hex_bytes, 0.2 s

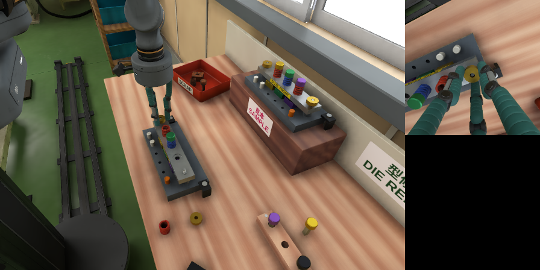R -124 497 577, 0 100 0, -67 0 74, 27. Base. Camera 580, 1 70 71, 100 -1 0

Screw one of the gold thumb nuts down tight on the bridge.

8008008008127EED65D49800800800
